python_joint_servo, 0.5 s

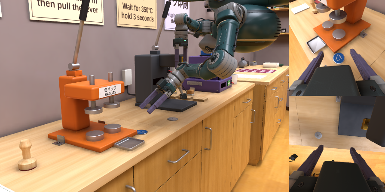R joints 84 0 -80 89 -96 100 -92, 292 44 247, 0 0 -100, 0 -100 0, 80. L joints -20 44 -17 122 -18 -86 92, 277 395 102, 45 62 -64, 81 -58 0, 80. Torso joints 691. Camera -298 1268 359, 55 -82 -19, -83 -55 -2
right.servo_j([1.465, -0.002, -1.395, 1.553, -1.681, 1.744, -1.605])
right.gripper.move(0.080)
left.servo_j([-0.342, 0.775, -0.291, 2.135, -0.311, -1.493, 1.598])
left.gripper.move(0.080)
torso.move(0.691)

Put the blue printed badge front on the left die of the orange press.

right.servo_j([1.461, -0.002, -1.399, 1.553, -1.685, 1.740, -1.606])
left.servo_j([-0.339, 0.774, -0.297, 2.125, -0.313, -1.488, 1.600])
torso.move(0.657)
